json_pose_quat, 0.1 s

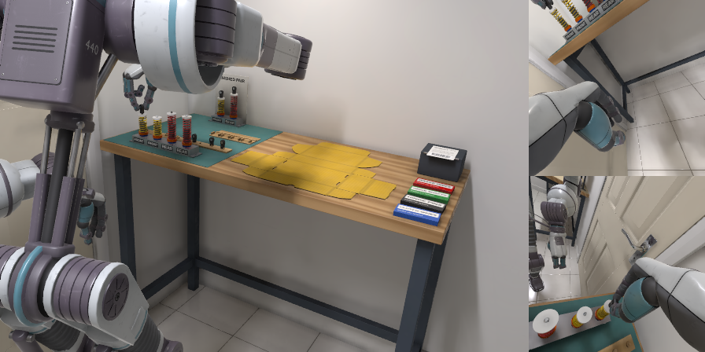R 629 177 981, 0 -1 -100, -55 84 -1, 0, tips 22 46 153, 24 73 156, 9 55 92. L 274 170 688, 0 0 -100, -100 0 0, 20, tips 22 -38 153, 30 -78 154, 6 -78 154. Base. Camera -753 -479 1333, 92 16 -36, 19 -98 6
{"right": {"position": [0.629, 0.177, 0.981], "rotation": [0.002, 0.286, -0.958, 0.006], "gripper": 0.000, "thumb": [0.022, 0.046, 0.153], "index": [0.024, 0.073, 0.156], "middle": [0.009, 0.055, 0.092]}, "left": {"position": [0.274, 0.170, 0.688], "rotation": [0.000, -0.708, 0.706, 0.000], "gripper": 0.020, "thumb": [0.022, -0.038, 0.153], "index": [0.030, -0.078, 0.154], "middle": [0.006, -0.078, 0.154]}, "base": [0.000, 0.000, 0.000]}

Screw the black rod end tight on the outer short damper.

{"right": {"position": [0.629, 0.176, 0.982], "rotation": [0.001, 0.098, -0.995, 0.002], "gripper": 0.001, "thumb": [0.022, 0.052, 0.151], "index": [0.024, 0.068, 0.154]}, "left": {"position": [0.274, 0.169, 0.688], "rotation": [0.001, -0.708, 0.706, 0.000], "index": [0.030, -0.078, 0.155], "middle": [0.006, -0.079, 0.154]}}
